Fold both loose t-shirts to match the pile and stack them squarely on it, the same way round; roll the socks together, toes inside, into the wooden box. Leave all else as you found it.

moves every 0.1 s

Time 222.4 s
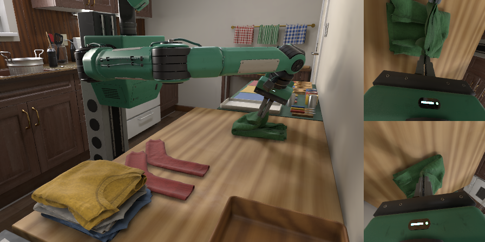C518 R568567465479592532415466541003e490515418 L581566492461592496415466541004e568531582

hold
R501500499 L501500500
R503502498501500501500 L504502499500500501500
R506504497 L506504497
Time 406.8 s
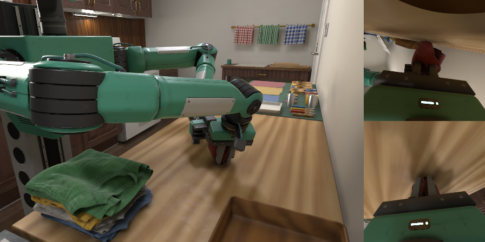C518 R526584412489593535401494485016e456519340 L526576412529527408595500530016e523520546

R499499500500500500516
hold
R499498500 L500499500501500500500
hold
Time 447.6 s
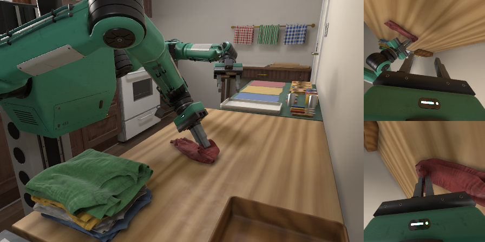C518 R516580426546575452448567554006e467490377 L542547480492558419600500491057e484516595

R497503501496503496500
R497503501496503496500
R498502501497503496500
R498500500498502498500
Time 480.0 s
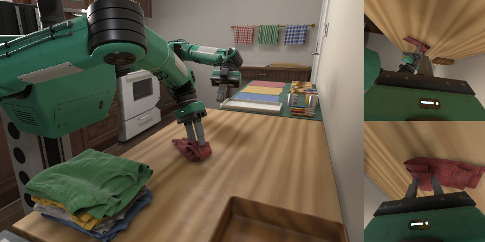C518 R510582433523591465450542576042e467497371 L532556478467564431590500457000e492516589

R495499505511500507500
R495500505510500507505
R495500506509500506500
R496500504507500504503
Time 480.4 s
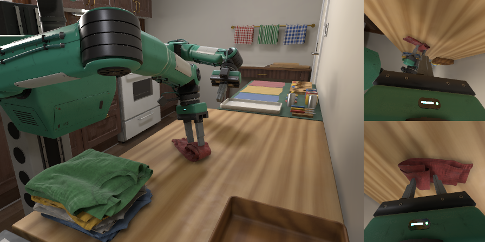C518 R509582435514596478447526580046e466501364 L532556478467564431590500457000e492516589

R496500504506500504500
R496500504505500503500
hold
R498499500501500500500
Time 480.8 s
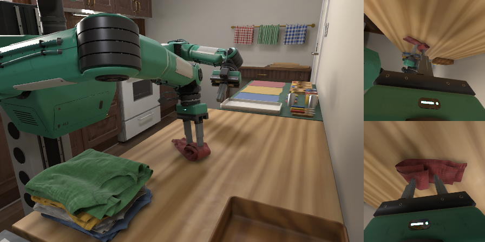C518 R508582436510598485446518582050e466504362 L532556478467564431590500457000e492516589

hold
hold
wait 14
R499495500501500501500
R499492499502499502500
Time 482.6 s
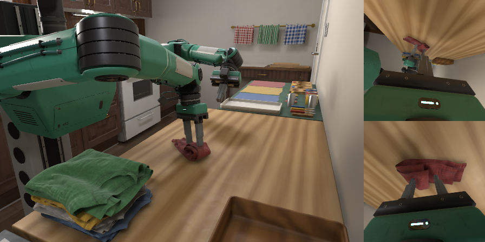C518 R507581437510598485445517582049e466504361 L532556478467564431590500457000e492516589

R500490498504499502500
R500490498505499503500
R500491497505499503500
R501492497505499504500
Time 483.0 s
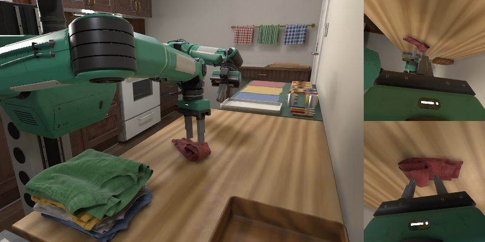C518 R508577436506600492443510582049e464504357 L532556478467564431590500457000e492516589

R502494495506499504500
R503497493507499505503
R505499490509499506500
R507500487510500507500
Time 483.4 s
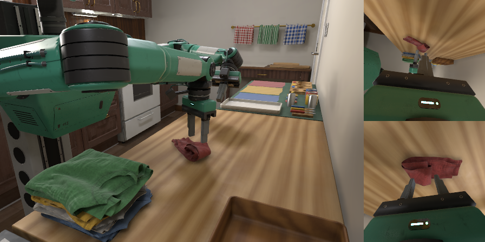C518 R509576434499600501442498581052e462509352 L532556478467564431590500457000e492516589

R506501488511500508500
R505502490511499508500
R503503494510499507500
R500505497509499506500
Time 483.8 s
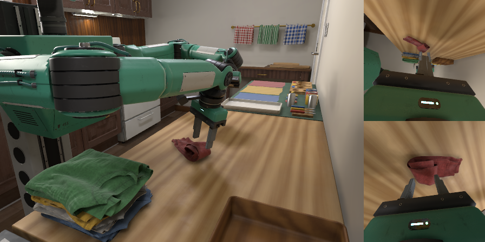C518 R513577429485597519443476578052e460517347 L532556478467564431590500457000e492516589

R499507499508499505500
R499508499507499505500
R499509499506499504500
R499508500504499503500
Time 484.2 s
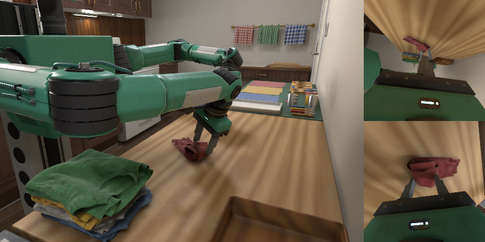C518 R513581428478593530444463574052e459524345 L532556478467564431590500457000e492516589

R499508499503499502500
R499507500503499502500
hold
R499500499
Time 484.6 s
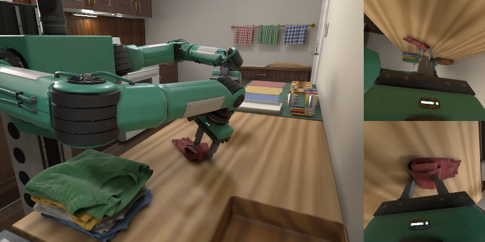C518 R513584428474591533444458572052e459527345 L532555478467564431590500457000e492516589

hold
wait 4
R498501500500500500497
R498501501500500500491
R497501502
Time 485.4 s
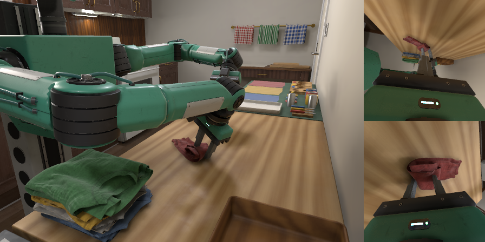C518 R513584429474591533445458572043e459527345 L532556478467564431590500457000e492516589

R497500502501500500494
R497500503502500501500
R497499502503500502494
R497499502503500502500
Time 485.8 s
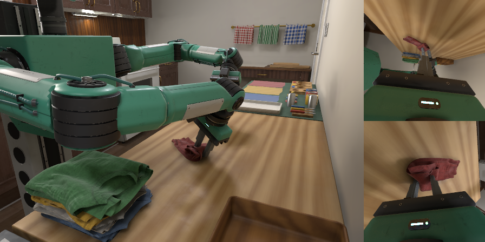C518 R512584430473590535445456571031e459528345 L532556478467564431590500457000e492516589

R497499502503500502495
R497498502
R497498502500500501495
R497497502500500500500
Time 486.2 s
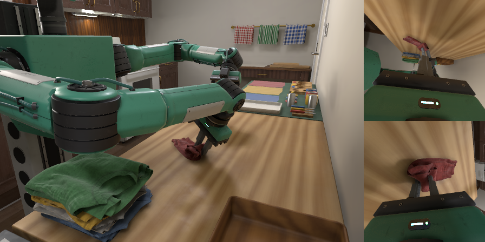C518 R511584431471588537446452570022e459530346 L532556478467564431590500457000e492516589

R497497502500500499497
R497497501
R498497500
hold
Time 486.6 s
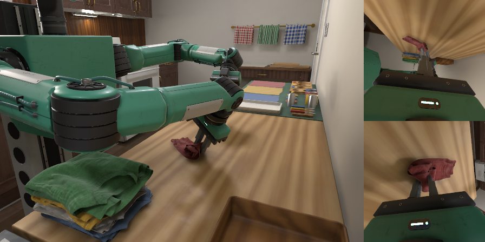C518 R510583431471588537446453570019e459529345 L532556478467564431590500457000e492516589

hold
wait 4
R498499500499500500497
R498498501499500499508
Re501505502
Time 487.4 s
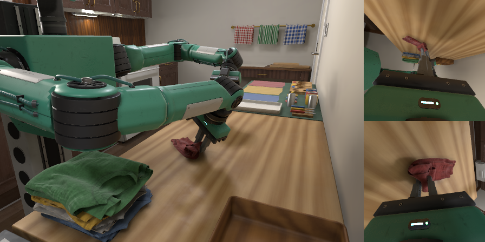C518 R510583432472589536446454570017e459528346 L532556478467564431590500457000e492516589

Re500515502
R499499499500500500497e499519502
R499499499499500500509e500513503
R498498501499500499500
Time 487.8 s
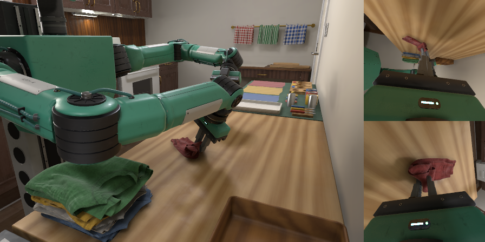C518 R510582432472589536446454570017e459534346 L532555478467564431590500457000e492516589

R497497502498500498500
R498496501497501497500
R498495501495501497497
R497494502494501496496
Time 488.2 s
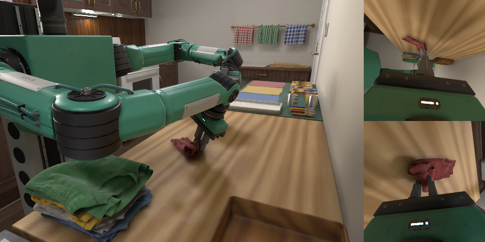C518 R510581432475592532445460573017e459532346 L532556478467564431590500457000e492516589

R496493504493501494509
R496493504492501494500
R496494504491502493500
R496495505491502493500
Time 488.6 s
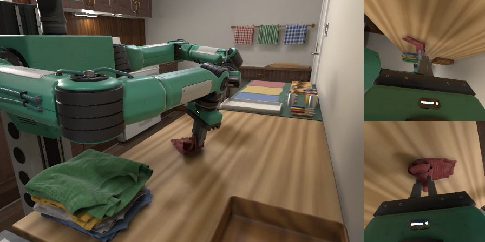C518 R509579434485597520443475578016e461525348 L532556478467564431590500457000e492516589

R496495505490501493500
R496496505489501492500
R495496505488501491500
R495495505487501491500
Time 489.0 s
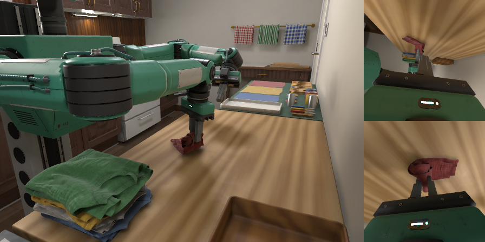C518 R507577436497600504443495582016e463517352 L532556478467564431590500457000e492516589

R495496506486501491500
R495497505486501491500
R496497505487501491500e507477524
R495497505487501491500e506474526
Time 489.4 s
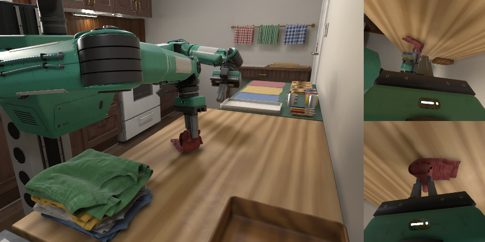C518 R506576439511598483445520581016e467507362 L532556478467564431590500457000e492516589

R495498505487501491500
R495499505487501491500
R496499505488501492500
R496499505489501493500
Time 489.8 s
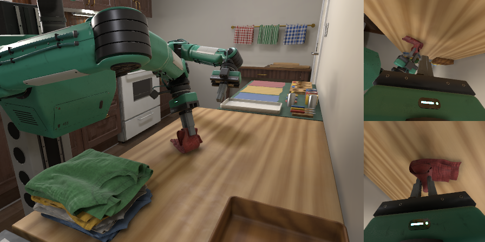C518 R504576441523590464451543576016e469500374 L532556478467564431590500457000e492516589

R496500504489501493500
R496501504489501493500
R496501504490501493500
R496501504490500494500
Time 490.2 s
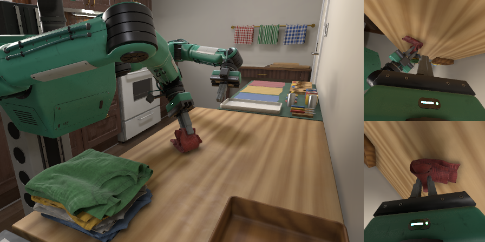C518 R503577443532580449458560568016e471497386 L532556478467564431590500457000e492516589

R496501503491500495500
R497501503492501495500
R497501502493501495500
R497501503494500496500
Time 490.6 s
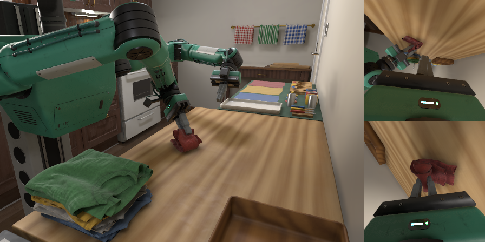C518 R502578445537571440462570560016e471497395 L532556478467564431590500457000e492516589

R498501501496500497500
R498500500
hold
hold
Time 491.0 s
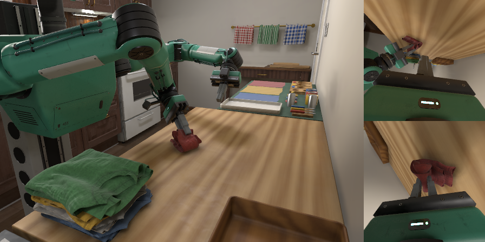C518 R502578445539567437465574557016e472497398 L532556478467564431590500457000e492516589

hold
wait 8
R498500501499500499503
R498500502498500499504
R497500502
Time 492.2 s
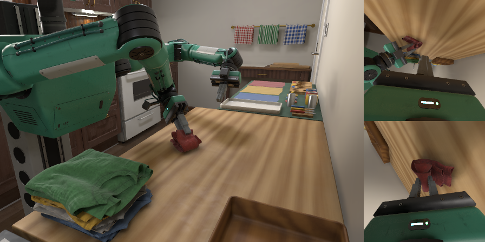C518 R501578446540566436465576556020e472497400 L532556478467564431590500457000e492516589

R497501502500500500503
R497502503503500502500
R496501504507500504500
R496501504510500506500
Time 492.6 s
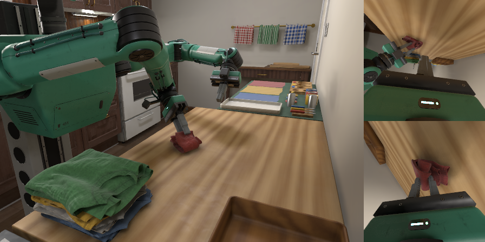C518 R500579448537572440462570561023e472498398 L532556478467564431590500457000e492516589

R496502504513500507506
R496501504515500509500
R496501504516500510504
R495501505516500509500
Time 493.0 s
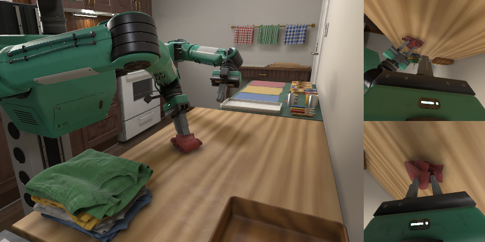C518 R499580450525587459454548574033e472501386 L532556478467564431590500457000e492516589

R495501505515500509504
R495501505513500508500
R496500505512500507505
R496500505510500506500
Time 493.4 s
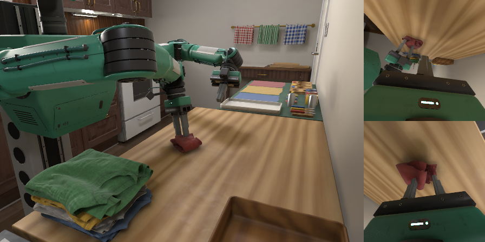C518 R498581452514596477450527582042e471507376 L532556478467564431590500457000e492516589

R496500504509500506504
R496500504507500504500
R497499503505500503500
R497499502503500502500
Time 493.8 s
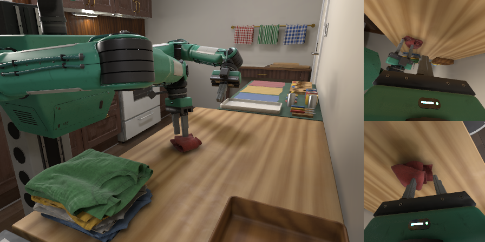C518 R496581454508599486448516584046e471511372 L532556478467564431590500457000e492516589

hold
hold
R499496499499500499500
R500493499498500499503
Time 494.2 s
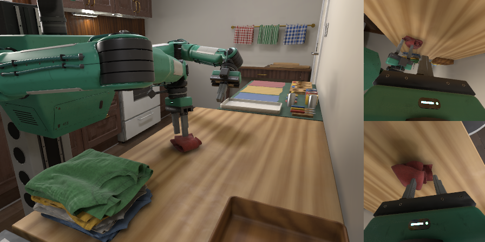C518 R496580454509599486448517584047e470511372 L532556478467564431590500457000e492516589

R500492499498500498500
R499492498498500498500
R499493497
R500493497500500500513
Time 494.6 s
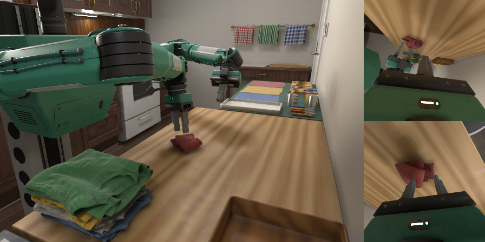C518 R497577453510598483449519583059e470508372 L532556478467564431590500457000e492516589

R501494494501500501500
R503495491503500502516
R504496489504500502500
R505497488504500502511
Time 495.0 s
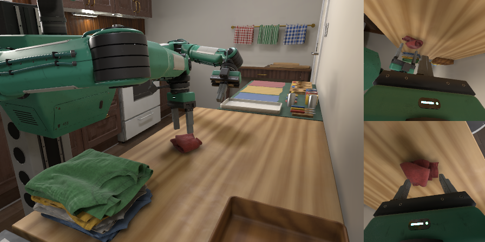C518 R499575449508599488448514584088e469508368 L532556478467564431590500457000e492516589

R504499488504500502500
R503502489505500503507
R503506491506500504500
R502508493508500505500
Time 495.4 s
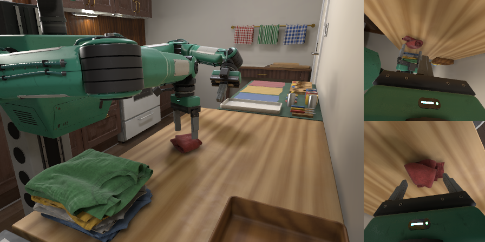C518 R501577445502600496448504585096e467512361 L532556478467564431590500457000e492516589

R500509495508500504500
R499509497506500504500
R499508499505500504500
R499507499505500503500
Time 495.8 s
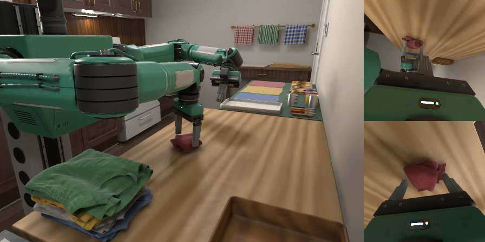C518 R501581444496600506448493585096e465519356 L532556478467564431590500457000e492516589

R499508499505500502500
R499507499504500502500
R499506499503500502500
R499505500503500502500
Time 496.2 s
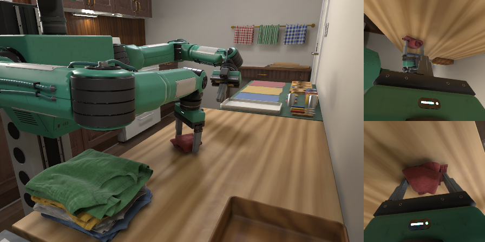C518 R501584444493599511448487584096e464523354 L532556478467564431590500457000e492516589

R499503500
hold
hold
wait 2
R499499499501500500492
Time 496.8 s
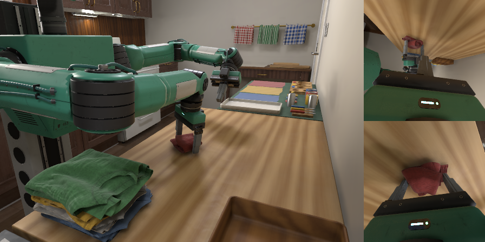C518 R501585444492599513448485584096e464524353 L532556478467564431590500457000e492516589

R499499499502500501482
R499499498502500501500
R500499498502500501490
R500499498503500502500
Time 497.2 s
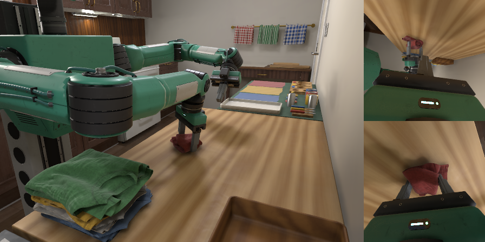C518 R501585443490598516448481583068e463526352 L532556478467564431590500457000e492516589

R500499497504500502490
R500499497504500502500
R501499496504500502490
R501499496504500503500
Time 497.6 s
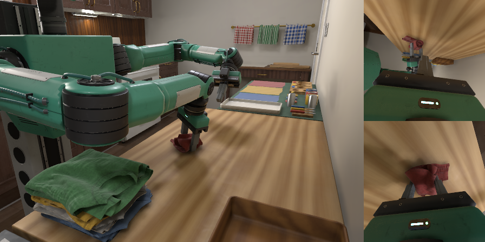C518 R502585442486596522449474582048e462528349 L532556478467564431590500457000e492516589

R501499496505501503494
R501498497506500503500
R500498497505500503494
R500499497505500503500
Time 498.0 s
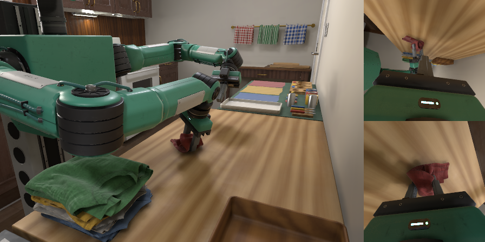C518 R503585441482594529451466580036e460532347 L532556478467564431590500457000e492516589

R501499498505500503497
R500499498504500502500
R499499498504500502500
hold
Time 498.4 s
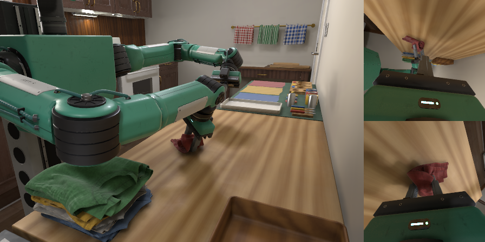C518 R503585440478591536453458577033e459535346 L532556478467564431590500457000e492516589

hold
hold
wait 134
R499499500500500500497
hold
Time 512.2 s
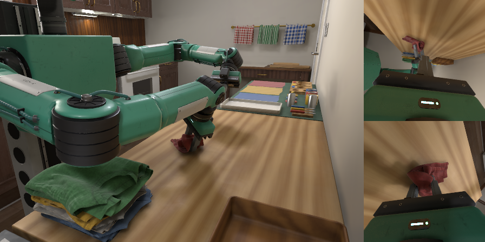C518 R503585440478591536453458577030e459535346 L532556478467564431590500457000e492516589

R499499499
hold
R499499499500500500497
hold
R499498499500500499497
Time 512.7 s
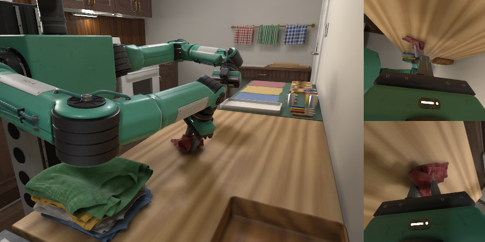C518 R503585440478591536453458577028e459535346 L532556478467564431590500457000e492516589

R500497498499499499500
R501495496498499499500
R501493494498499498500
R502490492497499498500
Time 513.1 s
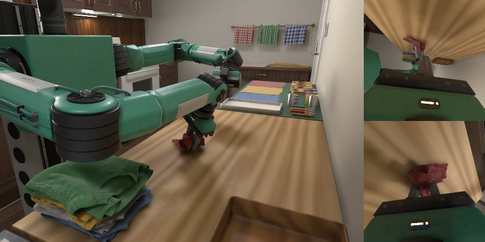C518 R504583438479592534451460578025e459533345 L532556478467564431590500457000e492516589

R503487489497499498500
R504485487497498498503
R504484485497498498500
R504483485498499498497
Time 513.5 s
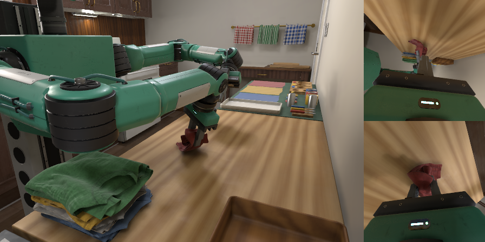C518 R506577433481594529448466578028e458528344 L532556478467564431590500457000e492516589

R504483483497499498500
R505484482497498498500
R504485480497496498500
R503487479497495498500
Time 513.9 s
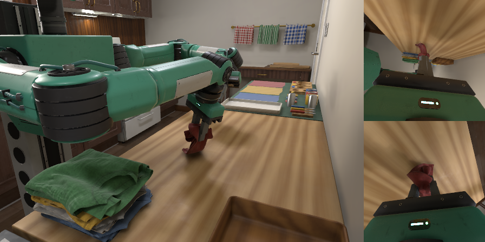C518 R509570425483596524444471578025e456522341 L532556478467564431590500457000e492516589

R503486477497496498500
R503487475497496498503
R503487472497496497500
R502487472498496497500
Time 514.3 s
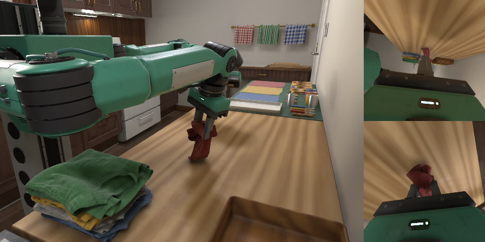C518 R510565415484597519439475575028e453518337 L532556478467564431590500457000e492516589

R501488472498496498497
R502489473497496498500
R502489474497497498500
R501490475498497499500
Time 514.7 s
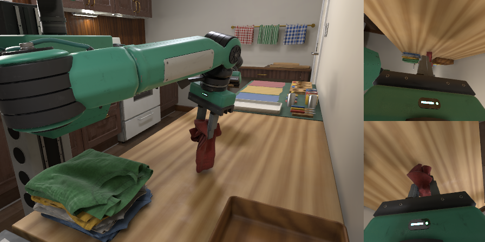C518 R512560402487598514433481572025e449515332 L532556478467564431590500457000e492516589

R501492477499497499500
R501493483499498499500
R499496492499499499503
hold
